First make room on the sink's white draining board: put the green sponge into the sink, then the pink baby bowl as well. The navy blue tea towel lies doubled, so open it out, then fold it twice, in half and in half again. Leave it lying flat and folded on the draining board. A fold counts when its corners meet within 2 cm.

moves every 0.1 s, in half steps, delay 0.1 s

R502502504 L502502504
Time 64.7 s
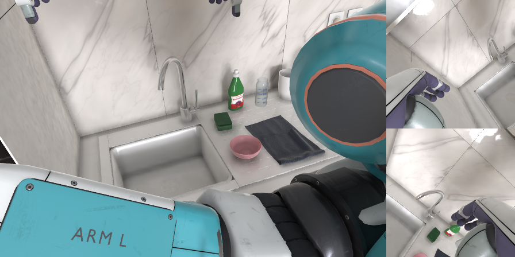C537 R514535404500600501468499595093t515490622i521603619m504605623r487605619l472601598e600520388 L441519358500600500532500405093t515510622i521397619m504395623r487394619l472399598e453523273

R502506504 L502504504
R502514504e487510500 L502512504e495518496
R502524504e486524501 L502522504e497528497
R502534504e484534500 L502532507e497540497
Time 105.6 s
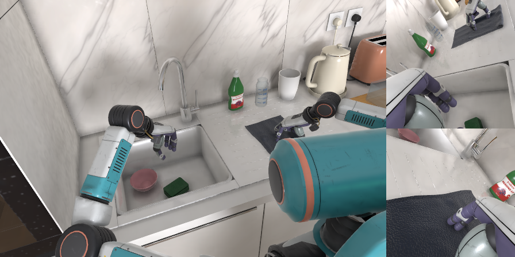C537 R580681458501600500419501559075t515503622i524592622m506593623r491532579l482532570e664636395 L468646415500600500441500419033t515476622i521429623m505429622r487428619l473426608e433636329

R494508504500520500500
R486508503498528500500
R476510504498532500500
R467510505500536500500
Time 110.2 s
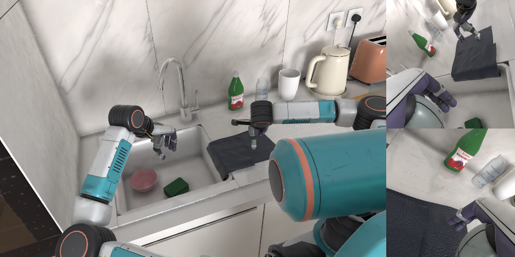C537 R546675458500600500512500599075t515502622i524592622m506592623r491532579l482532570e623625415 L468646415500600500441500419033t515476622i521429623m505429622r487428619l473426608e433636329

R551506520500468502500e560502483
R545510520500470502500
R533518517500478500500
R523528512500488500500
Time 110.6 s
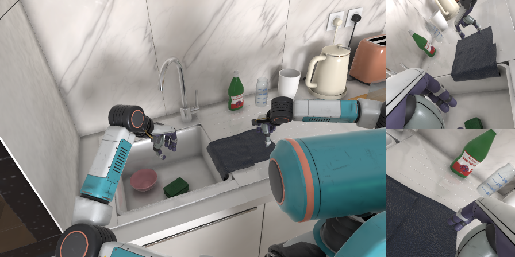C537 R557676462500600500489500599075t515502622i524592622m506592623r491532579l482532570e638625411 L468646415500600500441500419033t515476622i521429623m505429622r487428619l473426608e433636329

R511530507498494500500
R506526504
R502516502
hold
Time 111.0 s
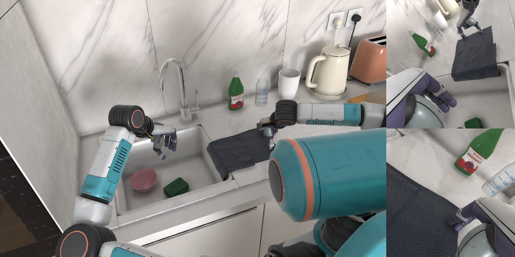C537 R558681463500600500484500599075t515502622i524592622m506592623r491532579l482532570e641628410 L468646415500600500441500419033t515476622i521429623m505429622r487428619l473426608e433636329

Rm500501500
Rt500500499
R498512502
R482510497
R467510491
R455510488m501500501
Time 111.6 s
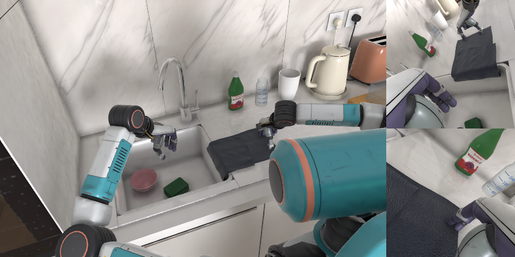C537 R557681463500600500484500599075t515503621i524592622m506593622r491532578l482532570e640628410 L468646415500600500441500419033t515476622i521429623m505429622r487428619l473426608e433636329

R453510486t500500501e453494516
R453510486e455494514
R451510486t501500501e451498514
R451510486m500498501e453500512
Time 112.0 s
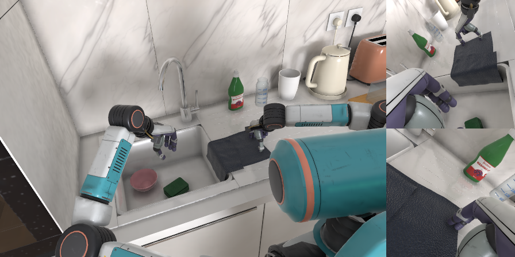C537 R547681460500600500484500599076t514502622i524592622m506594623r491532578l482532570e632628413 L468646415500600500441500419033t515476622i521429623m505429622r487428619l473426608e433636329

R451510486e449500512
R451512486e451498510
R451512486m501498500
R451512486
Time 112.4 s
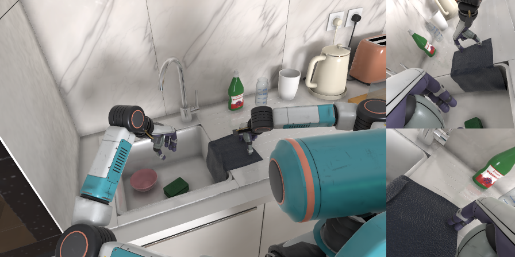C537 R536681457500600500484500599075t515502622i524592622m506593623r491532578l482532570e623627415 L468646415500600500441500419033t515476622i521429623m505429622r487428619l473426608e433636329

R451512486t501501500
R451512486
R453512486t501501499
R461510487
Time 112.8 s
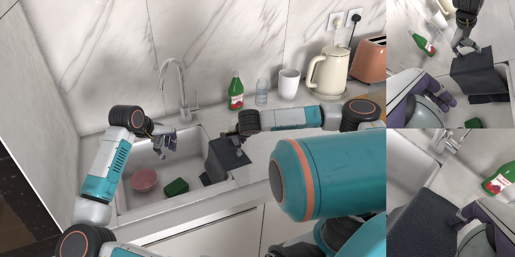C537 R525681453500600500484500599074t515503622i524592622m507592623r491532579l482532570e613628417 L468646415500600500441500419033t515476622i521429623m505429622r487428619l473426608e433636329

R471510492
R482510497t500499500m500499500
hold
R500510500
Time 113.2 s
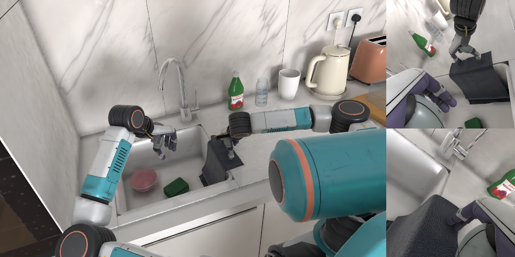C537 R519681451500600500484500599074t516503621i524592622m507592623r491532579l482532570e607628417 L468646415500600500441500419033t515476622i521429623m505429622r487428619l473426608e433636329

Rt499499501
hold
hold
hold
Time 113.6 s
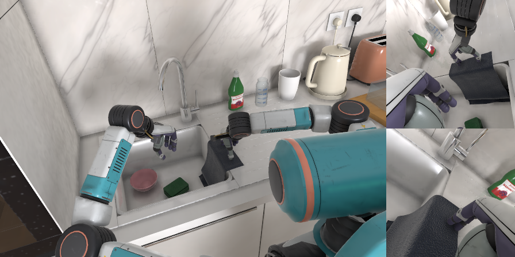C537 R519681451500600500484500599075t515502622i524592622m506592623r491532578l482532570e606628417 L468646415500600500441500419033t515476622i521429623m505429622r487428619l473426608e433636329

Rm500500501
hold
hold
R515512507
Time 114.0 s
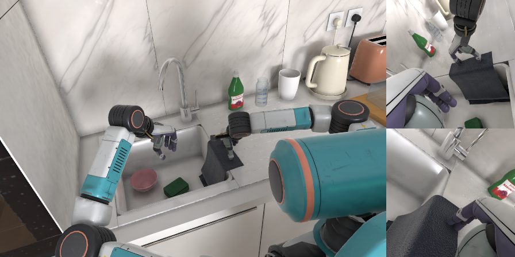C537 R519681451500600500484500599075t515502622i524592622m506593623r491532578l482532570e606628417 L468646415500600500441500419033t515476622i521429623m505429622r487428619l473426608e433636329

R537512513e524496500
R553512518t499501499m500500499e536494499
R561512521
R562510523m499500500
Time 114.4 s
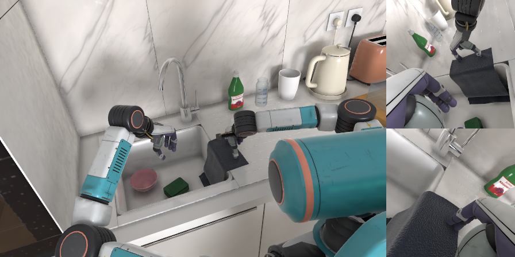C537 R525681453500600500484500599076t515502622i524592622m507593623r491532578l482532570e612627417 L468646415500600500441500419033t515476622i521429623m505429622r487428619l473426608e433636329

R560510523t499501500
R560510523
R563510521
R563510521m499499500e545496490
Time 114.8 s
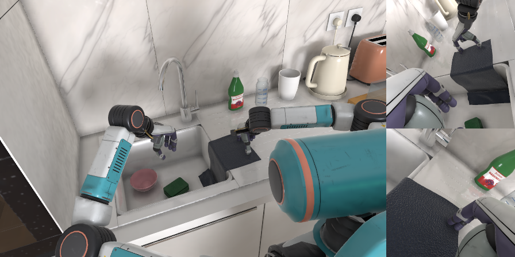C537 R537681457500600500484500599075t515503622i524592622m507593623r491532578l482532570e624628415 L468646415500600500441500419033t515476622i521429623m505429622r487428619l473426608e433636329

R562510523e545494488
R562510523
R560510523
R561510521t500500501m500500501
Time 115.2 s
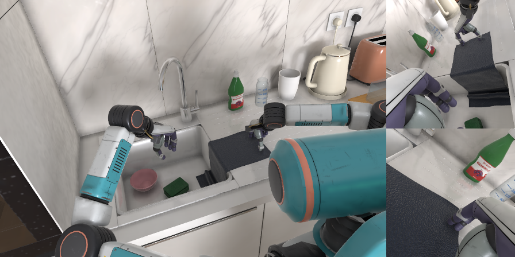C537 R550681462500600500484500599074t515503622i524592622m506592622r491532578l482532570e635628412 L467646415500600500441500419033t515476622i521429623m505429622r487428619l473426608e433636329

R561510521t500499501
R562510523
R562512523t499500500e540498481
R563512521e538496481
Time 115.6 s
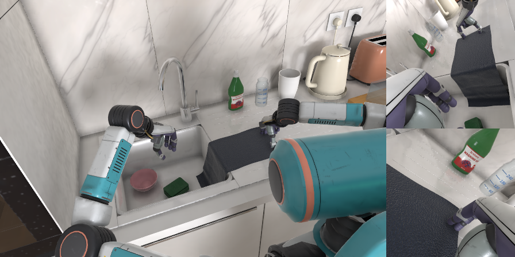C537 R562681466500600500484500599076t515502622i524592622m506593623r491532578l482532570e644629409 L468646415500600500441500419033t515476622i521429623m505429622r487428619l473426608e433636329

R563512521t499501500e536500481
R562512523e534502481
R562512523e532502480
R562512523t499502500e528500482
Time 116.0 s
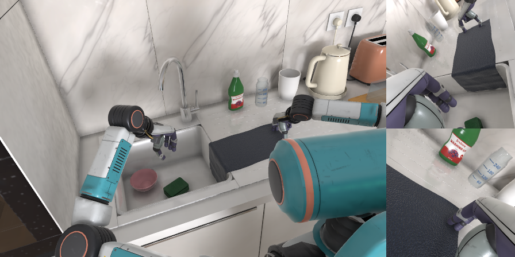C537 R575681470500600500484500599076t515502622i524592622m506593623r491532578l482532570e652628404 L467646415500600500441500419033t515476622i521429623m505429622r487428619l473426608e433636329

R562512523
R562512523m499500500
R562512523
R563512521
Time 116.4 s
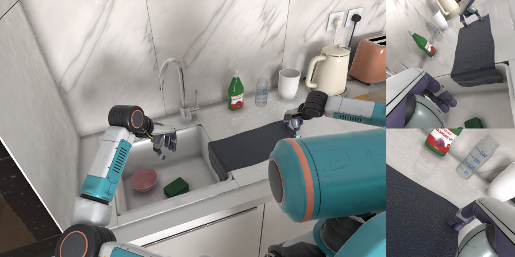C537 R588681474500600500484500599075t515502622i524592622m506593623r491532578l482532570e658629400 L467646415500600500441500419033t515476622i521429623m505429622r487428619l473426608e433636329

R563512521
R562512523
R562512523
R562512523
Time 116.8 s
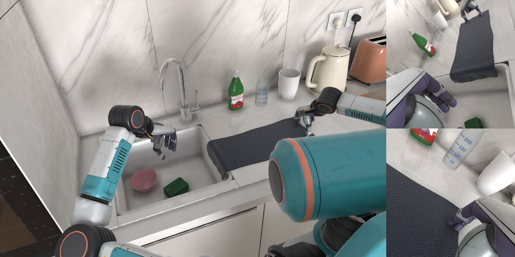C537 R600681479500600500484500599075t515503622i524592622m506593623r491532578l482532570e663630396 L467646415500600500441500419033t515476622i521429623m505429622r487428619l473426608e433636329

R563512521
R563512521500502500500m500499500e517496483
R561512521t499501499
R553512520
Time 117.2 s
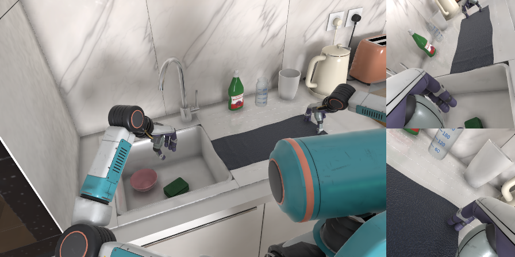C537 R613681483500600500484500599075t515502622i524592622m506593623r491532578l482532570e667630393 L467646415500600500441500419033t515476622i521429623m505429622r487428619l473426608e433636329

R541512517t499501500
R525510510
R512510505498500500500t499500500m500501500
Rt499499500
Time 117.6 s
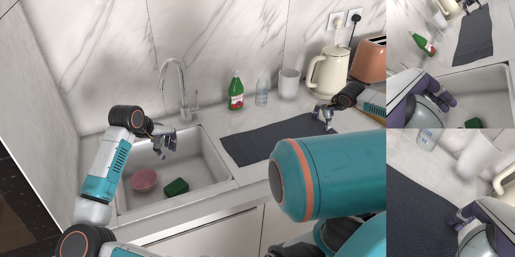C537 R621681486500600500484500599073t515504622i524592622m506592623r491532578l482532570e668630392 L467646415500600500441500419033t515476622i521429623m505429622r487428619l473426608e433636329

hold
hold
R502498502498502500500m500500501
R502480502498504500500i500499500m500499500
R502472504500514500500t501503500i500496500m500496500
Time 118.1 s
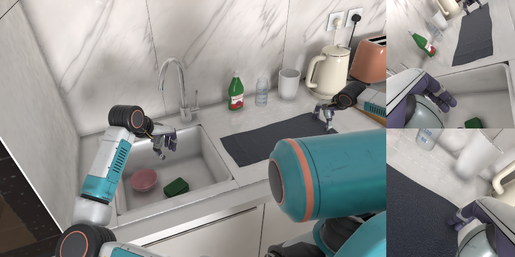C537 R622680486500600499485501599074t514503622i524592622m506593623r491532578l482532570e668630392 L468646415500600500441500419033t515476622i521429623m505429622r487428619l473426608e433636329

R502478504500528500500t501505501i500497501m500498500r500499499l501500500
R500488506500534500500t501499500r500500499
R500496506500536500500t500501500i500495500m500497500
R502498506498536500500t500504500m500495500l500500501
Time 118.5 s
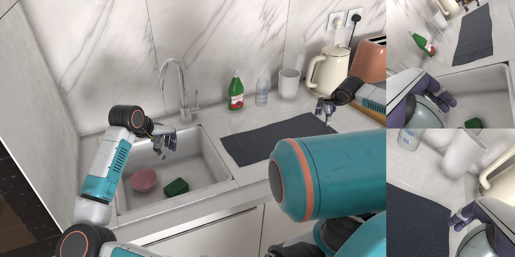C537 R622675486500600500503500600069t515506622i524589623m506590623r491531578l482532570e667629393 L468646415500600500441500419033t515476622i521429623m505429622r487428619l473426608e433636329

R502496506498536500500t500508500i500495500m500495500e483488515
R500496506500536500500t500510500i500495500m500495500
R502498504500536500500t500509500i500493500m500495500
R502500504498536500500t500507500m500495500
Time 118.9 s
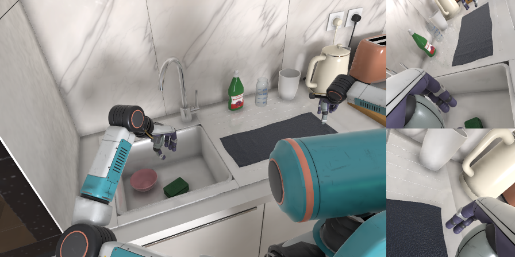C537 R621673487499600499530501595056t515512622i524583623m506585623r491532578l482532570e663627396 L467646415500600500441500419033t515476622i521429623m505429622r487428619l473426608e433636329

R502500504498536500500t500506500i500494500m500495500
R500502504498536500500i500495500m500495500
R500504504498536500500t500499500i500496500m500495500
R502506504500534498500t500498500i500497500m500495500e475490516
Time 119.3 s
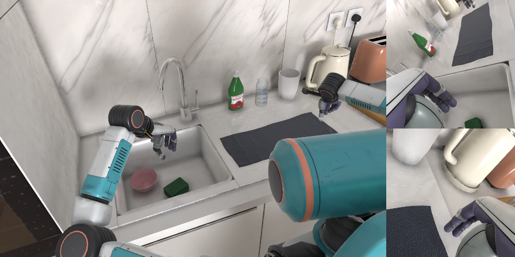C537 R621672487499600499555501583041t515520622i524575623m506578623r491532578l482532570e658626400 L467646415500600500441500419033t515476622i521429623m505429622r487428619l473426608e433636329

R502508504500534498500t499500500i500498500m500495500
R500506502500536500500t500504500i500498500m500495500
R500508502498536500500t500505500i500498500
R502508504498536500500t500505500i500497500m500497500
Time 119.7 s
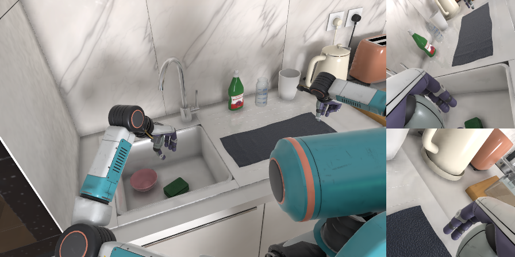C537 R621673487499600500576501565036t515520622i524572623m506572623r491532578l482532570e653626404 L468646415500600500441500419033t515476622i521429623m505429622r487428619l473426608e433635329

R502508504500534500500t500502499i500499500
R502506504500530500500t501507498i500497500m500495499r500499498l501500499
R500506502500526500500t500502500i500499500m500498500r500499500l501501500
R500506502500520500500m500499500
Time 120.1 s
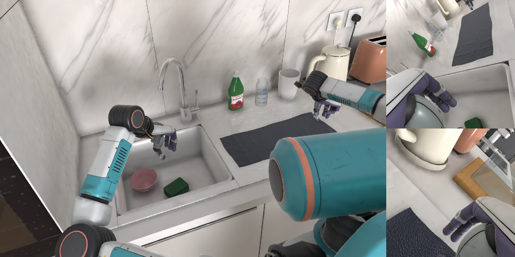C537 R622674487499600500590501544028t515525621i524569623m506568623r491532578l482532570e646626408 L468646415500600500441500419033t515476622i521429623m505429622r487428619l473426608e433635329

R502506502498514500500t500505499i499497499m500497499r500500498l501500499
Rt500501500i500499500m500501500r500500499l500500501
R500504504500502500500t500502500m500499500l500500501
Rt500506499i500497500m500497499r500499497l501500499
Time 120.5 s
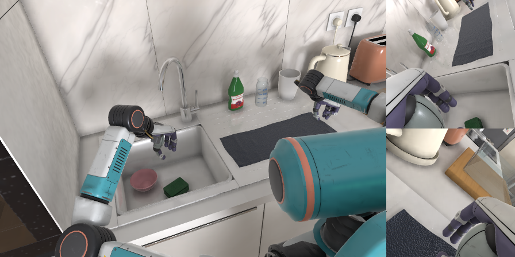C537 R621674487499600499594501534021t515529621i523566622m506565622r491531578l482532569e643627409 L468646415500600500441500419033t515476622i521429623m505429622r487428619l473426608e433635329

Rt500499500i500501500m500501500r500501500l500500501
Rt500497501r500500501
R502518498r500500501e506496496
R502536494500502500500
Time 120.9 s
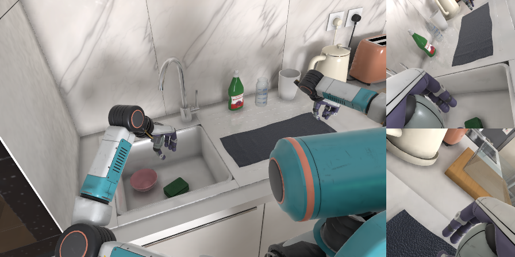C537 R621674487499600500594501533022t515529621i524567623m506566622r491532578l482532570e643627409 L468646415500600500441500419033t515476622i521429623m505429622r487428619l473426608e433635329

R502540494
R500532498
R502520502
hold
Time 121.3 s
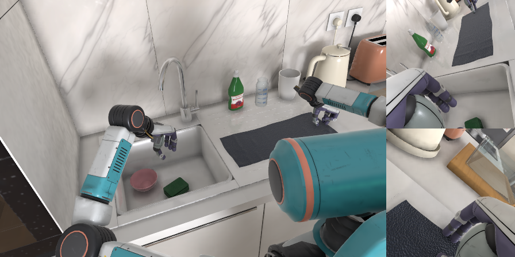C537 R621680486499600500595501532024t515528622i524568623m506567622r491531578l482532570e644629409 L468646415500600500441500419033t515476622i521429623m505429622r487428619l473426608e433636329

Rm500501501
hold
Rt500501500i500501500
Rt500505500i500498500m500498500
R500512502i500497500m500496500
R502510502t500504500
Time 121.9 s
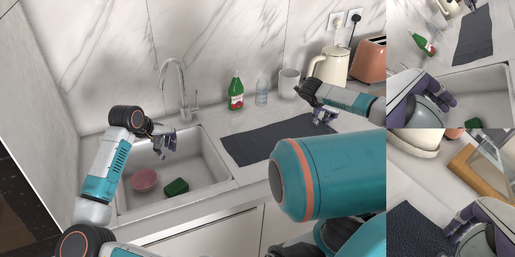C537 R621680486499600500595501532023t515529622i524568623m506566622r491531578l482532570e644629409 L467646415500600500441500419033t515476622i521429623m505429622r487428619l473426608e433636329

Rt500504500i500497500m500497501
Ri500497500m500497501
Rt500503500i500497500m500497501
Rt500503500i500497499m500496500
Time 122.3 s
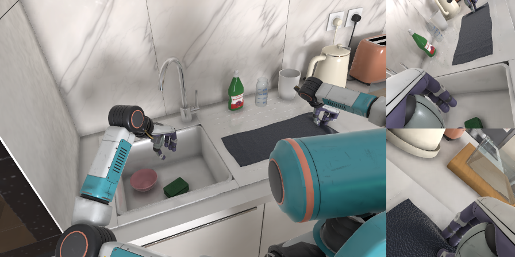C537 R621680485499600500595501532013t515534622i524563623m506561622r491531578l482532570e644629409 L467646415500600500441500419033t515476622i521429623m505429622r487428619l473426608e433636329

Rt500503500i500497499m500496500
Rt500503501i500498500m500496501
Rt500503501i500500501m500497501
Rt500504500m500496500
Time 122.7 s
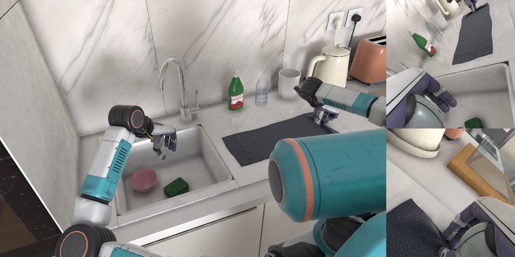C537 R621680485499600500595501532005t515537622i523560622m506555622r491531578l482532570e644629409 L467646415500600500441500419033t515476622i521429623m505429622r487428619l473426608e433636329

R502510504t500505500i500498500m500495500
Rt500505500i500496499
Rt500502499i500496499m500495500
Rt500501499i500496499m500499499
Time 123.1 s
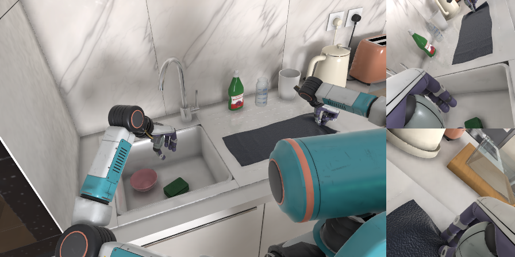C537 R621680486499600500595501532000t515540623i524558622m506551624r491531578l482532570e644629409 L467646415500600500441500419033t515476622i521429623m505429622r487428619l473426608e433636329

Ri500498500
Ri500498499
R502510502i500497499
hold
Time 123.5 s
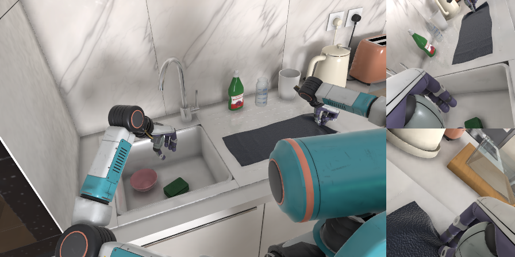C537 R621680486499600500595501532000t515539623i524555621m506551623r491531578l482532570e644629409 L467646415500600500441500419033t515476622i521429623m505429622r487428619l473426608e433636329

Ri500505502
Ri500504501
Ri500499500
hold
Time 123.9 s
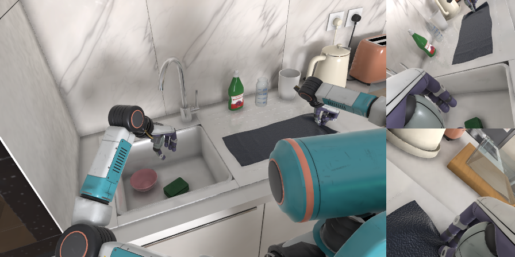C537 R621680485499600500595501532000t515539623i524557622m506551623r491531578l482532570e644629409 L467646415500600500441500419033t515476622i521429623m505429622r487428619l473426608e433636329

R502512502i500501501
Ri500499500
Ri500496499
R502510504
Ri500495499
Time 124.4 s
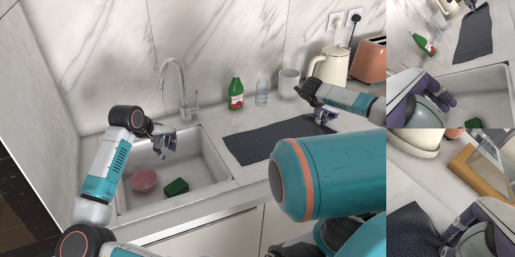C537 R621680485499600500595501532000t515539622i524554621m506551623r491531578l482532570e644629409 L467646415500600500441500419033t515476622i521429623m505429622r487428619l473426608e433636329

Rt500504498i499498499m500498499
R502512502t501509497i499497499m500496498r500499497l501500498
Rt501512496i498496499m500495498r500499496l502499496
R502510502r500499496
Rr500499496l502500496
